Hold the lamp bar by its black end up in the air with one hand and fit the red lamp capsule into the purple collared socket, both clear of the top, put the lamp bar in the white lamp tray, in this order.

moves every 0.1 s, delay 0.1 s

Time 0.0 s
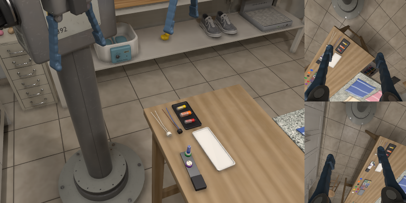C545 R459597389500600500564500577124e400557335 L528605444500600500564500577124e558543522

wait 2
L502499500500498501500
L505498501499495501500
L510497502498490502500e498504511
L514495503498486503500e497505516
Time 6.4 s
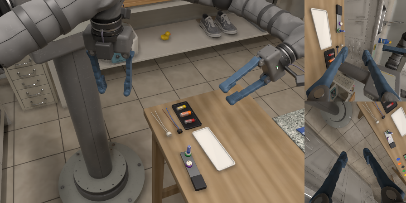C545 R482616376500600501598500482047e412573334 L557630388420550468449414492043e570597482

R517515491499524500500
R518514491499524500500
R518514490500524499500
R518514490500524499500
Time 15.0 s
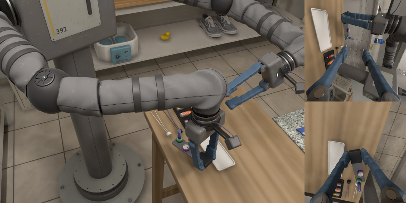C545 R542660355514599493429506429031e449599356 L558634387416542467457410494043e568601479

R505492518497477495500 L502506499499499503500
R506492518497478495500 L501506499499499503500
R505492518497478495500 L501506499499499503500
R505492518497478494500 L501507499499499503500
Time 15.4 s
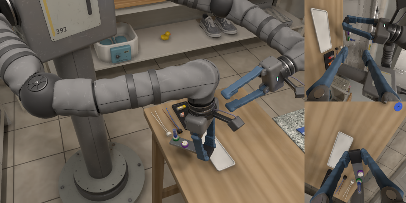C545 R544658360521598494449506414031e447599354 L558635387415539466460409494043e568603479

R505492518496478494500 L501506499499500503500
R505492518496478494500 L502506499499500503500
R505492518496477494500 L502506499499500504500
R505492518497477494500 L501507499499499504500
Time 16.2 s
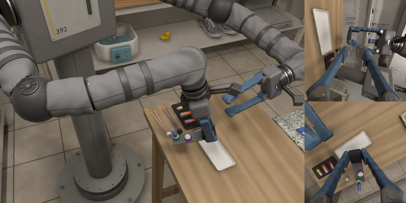C545 R548652373536593501504500400031e443599351 L559640386412531463468405496043e566607475

R505492517496478494500 L501506499
R504493517497479495500 L501506498499500503500
R503494513498484496500 L501505499
R502496510499488497500 L501504500500499502500
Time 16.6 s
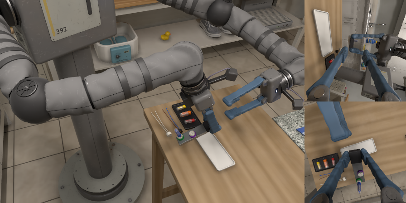C545 R549649378541591506527494404031e443600351 L560642386411528463471404498043e565608473

hold
R501499503
R500499501499499500500
hold
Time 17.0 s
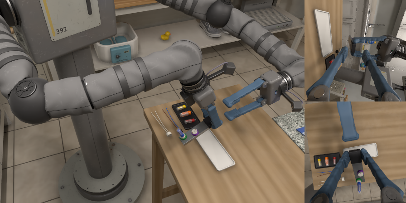C545 R550648381543590510537492407031e443600351 L560643386411526462473404498043e565609473

hold
L493504496
L485508492500500501500
L476513489
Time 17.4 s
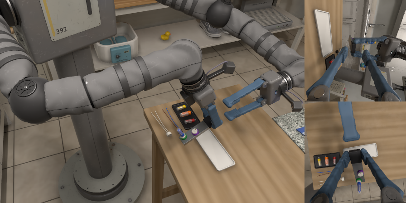C545 R550648381543590509537492407031e443599351 L560643385411526462473404497043e565609473

L473515487499500501500
L473515487
L475513488
L480510490
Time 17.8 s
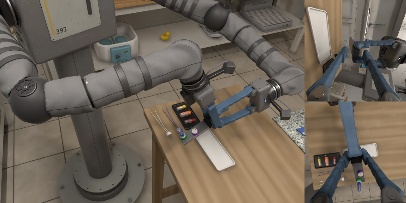C545 R550648381543590509537492407031e443599351 L551648381411525462474404498043e564614474

L485508493
L491504496
hold
hold
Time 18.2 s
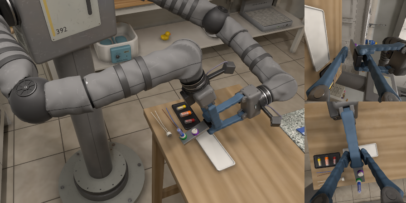C545 R550648381543590509537492407031e443599351 L545651379411525462474403498043e563617474

hold
L500500500500499500460
L500500500500500500460
L500500500500500500460
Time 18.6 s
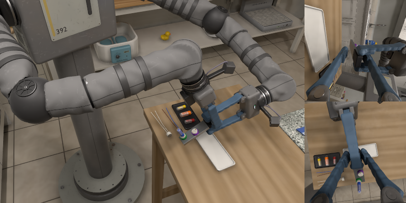C545 R550648381543590509537492407031e443599351 L544651379411525462474403498043e563617475

hold
L500500500500500500460
hold
L501501500
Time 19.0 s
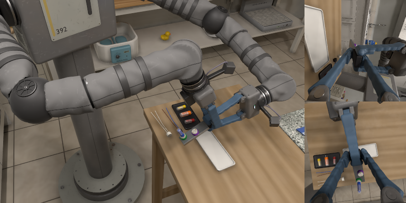C545 R550648381543590509537492407031e443599351 L544651379411525462474403498013e563617475

hold
hold
hold
R499499500500500500517
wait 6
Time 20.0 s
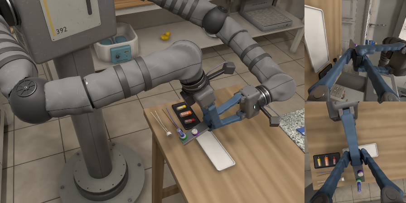C545 R550648381543590509537492407037e443599351 L544651379411525462474404498013e563617475

R500500500
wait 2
R497495499
R493487498
R487473497
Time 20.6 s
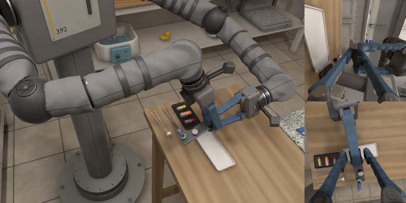C545 R550648381543590509537492407048e443599351 L545651379411525462474403498013e563617475

R483464497 L500500501
R481464499501500499500 L504498505500500499500
R482472502502500498500 L510494512501500497500
R486492510504499496500 L520488524501500494500
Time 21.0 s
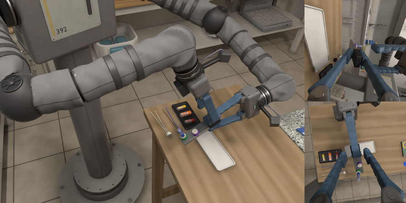C545 R545637380543590509537491407048e439593347 L545651379411525462474404498013e563617475

R490511517505499494500 L529483535501500491500
R493526523507499493500 L535479543502501489500
R494533525507498492500e484547500 L538477546502501488500
R495535526507498491500e482550502 L539477547502501488500
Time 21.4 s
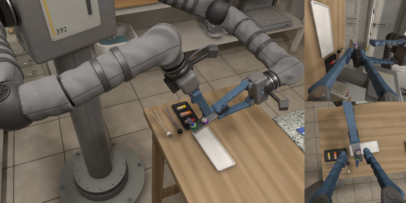C545 R541638385549586514537494407048e433599344 L554646389414534462465406497013e567611484

R495535526507498490500 L539477548502501488500
R495535527507498490500 L539476548502501488500
R495535525507499491500 L539476547502501488500
R495536524507499492500 L536479543502501489500
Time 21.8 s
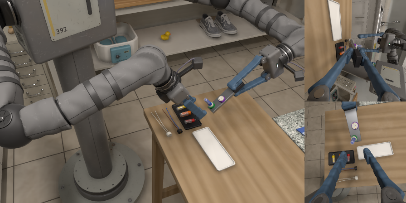C545 R539652395559578523539497408048e426619346 L569637407421548463450414495013e571598498

R496536520506499493500 L530482537502501491500
R497531513504499495500 L520488525502501494500
R498524507 L511493514
R500514503
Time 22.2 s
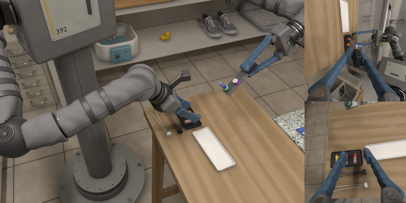C545 R538663401564572528540500408048e421629349 L579631418425556464442419494013e571593503

L502500501500500499500
R500502501 L501500500
hold
hold
